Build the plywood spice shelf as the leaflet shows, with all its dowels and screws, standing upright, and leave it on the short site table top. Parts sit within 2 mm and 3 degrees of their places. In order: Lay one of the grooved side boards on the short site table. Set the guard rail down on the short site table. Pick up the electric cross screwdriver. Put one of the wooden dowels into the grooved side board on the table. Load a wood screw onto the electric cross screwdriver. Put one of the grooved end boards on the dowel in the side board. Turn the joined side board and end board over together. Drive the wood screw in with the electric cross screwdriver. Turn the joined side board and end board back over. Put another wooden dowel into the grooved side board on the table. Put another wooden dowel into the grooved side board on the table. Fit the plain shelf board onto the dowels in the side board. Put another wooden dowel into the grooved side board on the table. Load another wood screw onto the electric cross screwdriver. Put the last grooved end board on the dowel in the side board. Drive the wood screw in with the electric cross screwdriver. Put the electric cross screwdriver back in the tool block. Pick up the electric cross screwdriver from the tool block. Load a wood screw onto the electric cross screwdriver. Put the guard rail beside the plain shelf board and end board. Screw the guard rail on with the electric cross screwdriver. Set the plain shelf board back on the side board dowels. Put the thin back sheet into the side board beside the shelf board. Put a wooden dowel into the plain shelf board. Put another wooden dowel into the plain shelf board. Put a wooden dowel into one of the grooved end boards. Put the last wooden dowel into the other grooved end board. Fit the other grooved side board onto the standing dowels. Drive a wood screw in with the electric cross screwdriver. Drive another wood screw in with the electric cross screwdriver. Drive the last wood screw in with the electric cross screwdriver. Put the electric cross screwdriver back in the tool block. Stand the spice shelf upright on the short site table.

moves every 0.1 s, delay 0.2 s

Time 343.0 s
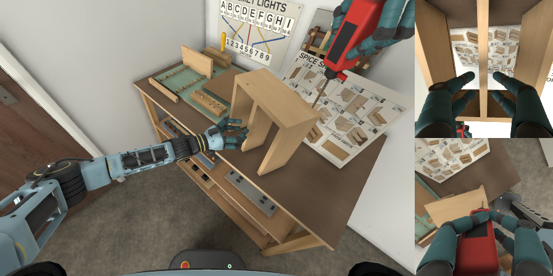C552 R566534331499600499515499401000t520500621i519514627m481521629r481470631e602507269 L529612348592500538462499592029t519522631i519477631m481477631r481523631e417590287 E500552

hold
hold
R499497499 L499497499
R498491498e498491501 L499491499e501491501
R498482498e498482501 L499483499e501482501
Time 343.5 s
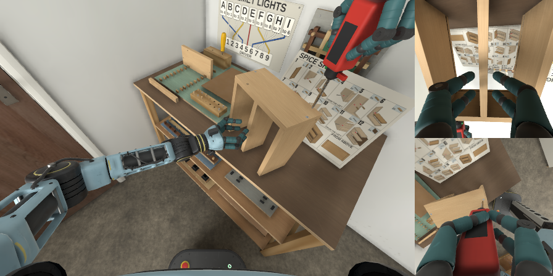C552 R566534331499600499515500401000t520500621i519514627m481521629r481470631e602507269 L529612348592500538462499592029t519522631i519477631m481477631r481523631e417590287 E500552

R498473498e498474501 L499474498e501475501
R499467498e496471502 L499468498e499471501
R499467498e496472502 L499467498e499471501
R499471499e497473502 L499471499e500473501
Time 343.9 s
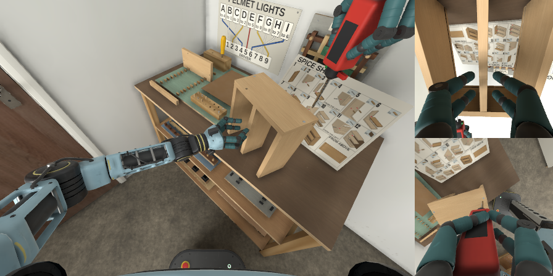C552 R566533331499600499515500401000t520500621i519514627m481521629r481470631e602508269 L529612348592500538462499592029t519522631i519477631m481477631r481523631e417591287 E500552

R499473499e498474502 L499473499e501474501
R499474499e499474502 L500475499e501474501
R499474498e500475502 L500475499e502474501
R499479498e502476501 L499480498e503475500
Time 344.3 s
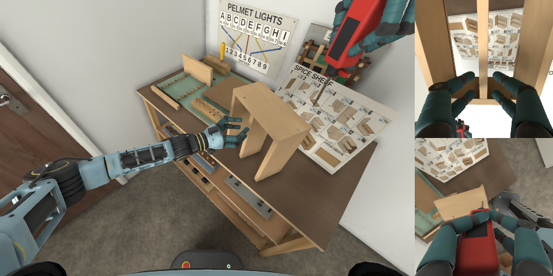C552 R566532331499600499515499401000t520500621i519514627m481521629r481470631e601508269 L529610348592500538462499592029t519522631i519477631m481477631r481523631e416591287 E500552

R499487498 L499487498e503483500
R499494498 Le502491501
hold
hold
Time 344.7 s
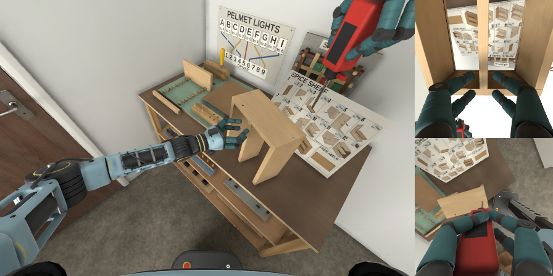C552 R566534331499600499515500401000t520500621i519514627m481521629r481470631e602508269 L529612348592500538462499592029t519522631i519477631m481477631r481523631e417591287 E500552

hold
hold
R504507496500503500500 L488501495503501502500
R511519494500506501500 L475504492505502504500
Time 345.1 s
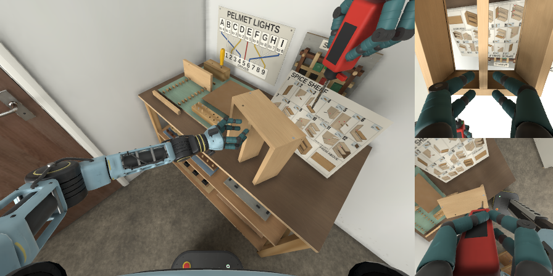C552 R566534331499600499515499401000t520500621i519514627m481521629r481470631e602507269 L529612348592500538462499592029t519522631i519477631m481477631r481523631e417590287 E500552

R521535491500510501500 L458508488509504507500
R528546489500513502500 L446510485511506509500
R532553488500516502500 L439512482513507511500
R533555487500517502500 L436512480513508511500
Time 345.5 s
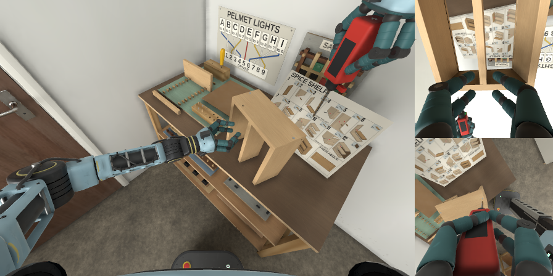C552 R571542329498600500507500400000t520500621i519514627m481521629r481470631e606510267 L520614346593503536464490593029t519522631i519477631m481477631r481523631e411588285 E500552

R533555487500517502500 L436512478512508511500
R533556487500516502500e526545481 L436512475510508512500e464467481
R533556487500516502500e523547480 L437512472509509512500
R533555487500517502500e519546478 L438511470508509513500
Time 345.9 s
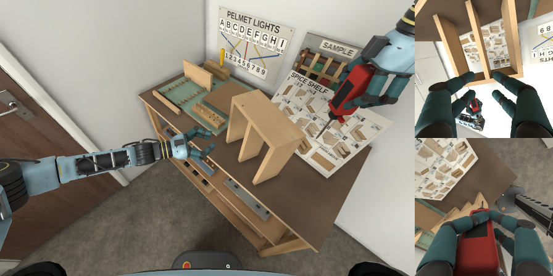C552 R583562326495600500487500401000t519500621i519514627m481521629r481470631e618523260 L498619339595511529474473593029t519522631i519477631m481477631r481523631e396578280 E500552

R535554487499518502500e515544476 L439510468506510513500
R538551486499519502500 L440509466505510513500
R543546484499521502500 L442509464504509513500
R549540482499524502500 L443509462503509514500
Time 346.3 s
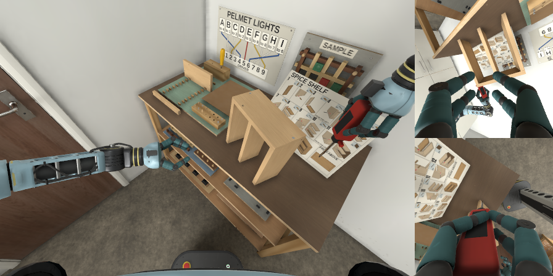C552 R595582322492600501467499405000t519500621i519514627m481521629r481470631e625540252 L477623329595523522488461592029t519522631i519477631m481477631r481523631e384567271 E500552

R555532480498526503500 L444508460501508514500
R559523479498528504500 L445507458500508514500
R562512479497530504500 L447507456499507514500
R563503479497531504500 L448507455499507514500
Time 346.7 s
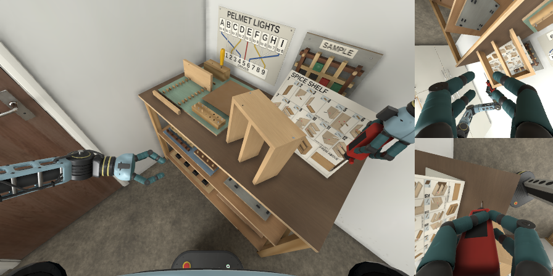C552 R612596317489599502442495419000t519500621i519514627m481521629r481470631e628553241 L458626316591538515503458591029t519522631i519477631m481477631r481523631e376559258 E500552

R564495478497531504500 L449507453498506514500
R564489478496531504500 L451506452497506514500
R564485479496531504500 L454506449496505515500
R563483479496531504500 L456506447495504515500e507491445
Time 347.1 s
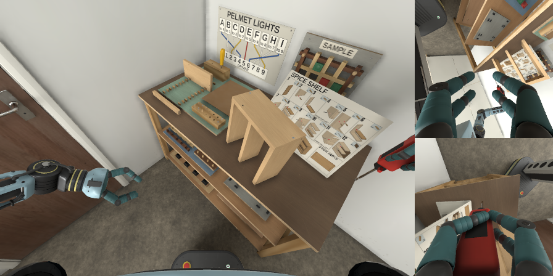C552 R634598310483599504417488445000t519500621i519514627m481521629r481470631e628558234 L440628300585553508516460590029t519522631i519477631m481477631r481523631e373555240 E500552

R563482479496531504500 L458507445494502515500
R561482479497530504500 L461508443494501515500
R552484482497525503500 L466510440493500515500
R539487487498519502500 L472511440493499515500
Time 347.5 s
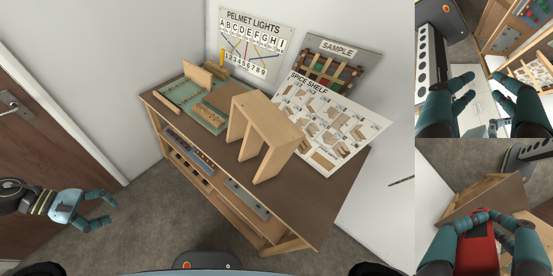C552 R656593303479598506404480480000t519500621i519513627m481521629r481470631e628556236 L425631282574567503525469592029t519522631i519477631m481477631r481523631e374552221 E500552

R523491493499511500500 L479511447494498513500e518481465
L484509459495498511500
L490506475
R499496501500501499500
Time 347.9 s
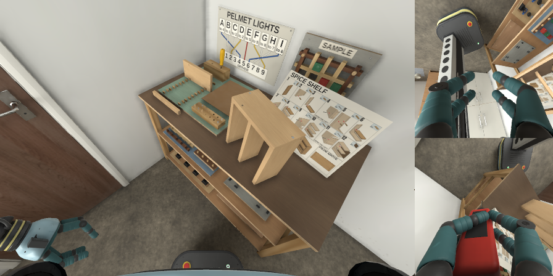C552 R669590299477597508403477501000t519500621i519513627m481521629r481470631e628551242 L417634265564577500527478594029t519522631i519477631m481477631r481523631e380545206 E500552

L497501496
R498497500500500499500
L499500499
hold
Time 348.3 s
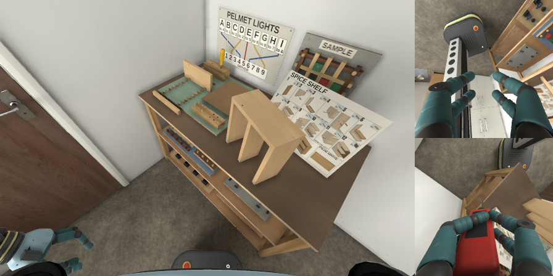C552 R670590299478597508403478502000t519500621i519513627m481521629r481470631e628551242 L415636259559581498527482595029t519522631i519477631m481477631r481523631e383542202 E500552

hold
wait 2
R499498501
L498501500
hold
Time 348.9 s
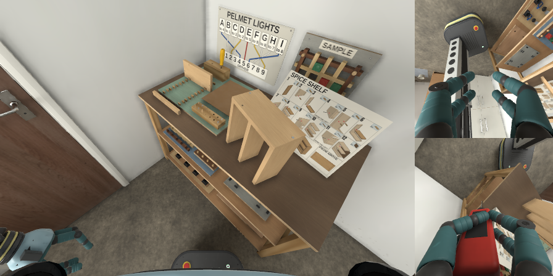C552 R669590299478597508402478502000t519500621i519513627m481521629r481470631e628551242 L415636259559581498527482595029t519522631i519477631m481477631r481523631e383542202 E500552

R499497500
L499501499
hold
hold
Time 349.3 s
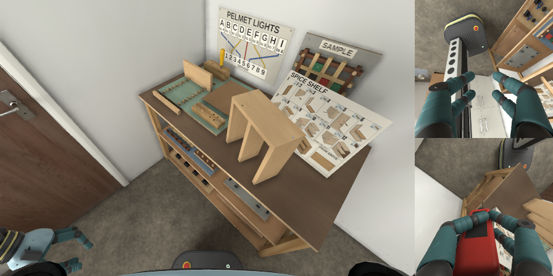C552 R670590299478597508402478502000t519500621i519513627m481521629r481470631e628551242 L414636259559581498527483595029t519522631i519477631m481477631r481523631e382542202 E500552

B501501501
B506504504
B512509507
B519515511
R496498503 B525520516
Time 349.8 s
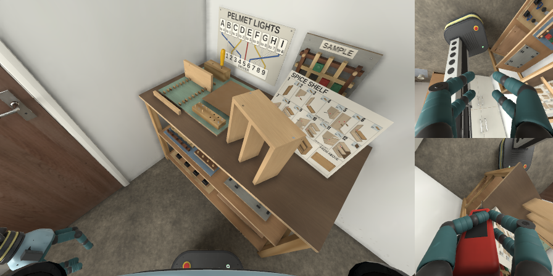C552 R669590299478597508402478502000t519500621i519513627m481521629r481470631e627551243 L414636259559581498527482595029t519522631i519477631m481477631r481523631e382542203 E500552

B531524520
B536528523
B541533525
B545536528
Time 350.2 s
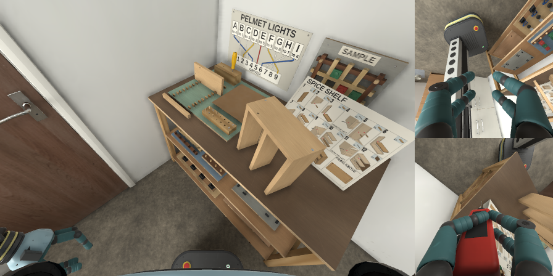C552 R669590299478597508402478502000t519500621i519513627m481521629r481470631e627551242 L414636259559581498527482595029t519522631i519477631m481477631r481523631e382542203 E500552

B548539531
B551542534
B554544535
B556545535
